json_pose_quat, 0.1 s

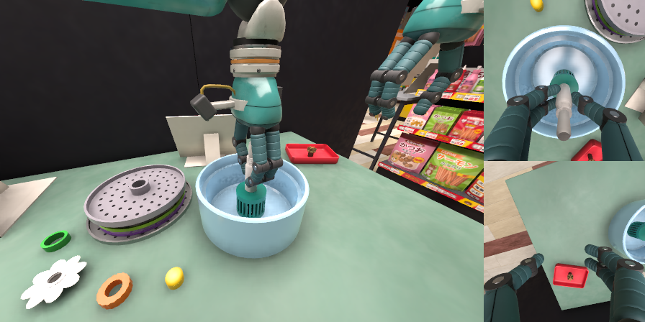R 417 -331 195, 0 0 -100, 0 100 0, 62, tips 0 -40 146, 12 39 147, -12 39 147. L 418 -76 95, 0 -1 -100, 96 28 0, 14, tips 0 17 145, 12 -14 147, -12 -14 147. Base. Head -11 30. Camera 195 -17 251, 85 -16 -50, -19 -98 0
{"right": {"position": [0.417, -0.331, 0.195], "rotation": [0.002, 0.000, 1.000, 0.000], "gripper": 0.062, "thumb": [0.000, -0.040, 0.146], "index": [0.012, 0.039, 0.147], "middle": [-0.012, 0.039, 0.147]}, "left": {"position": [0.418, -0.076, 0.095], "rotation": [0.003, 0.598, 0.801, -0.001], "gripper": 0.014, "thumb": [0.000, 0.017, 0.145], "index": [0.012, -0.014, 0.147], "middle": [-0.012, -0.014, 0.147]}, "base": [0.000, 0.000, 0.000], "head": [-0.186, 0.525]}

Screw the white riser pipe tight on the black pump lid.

{"right": {"gripper": 0.063, "middle": [-0.012, 0.040, 0.147]}, "left": {"position": [0.419, -0.076, 0.095], "gripper": 0.000, "thumb": [0.000, -0.008, 0.133], "index": [0.012, 0.004, 0.139], "middle": [-0.012, 0.004, 0.139]}, "head": [-0.184, 0.524]}
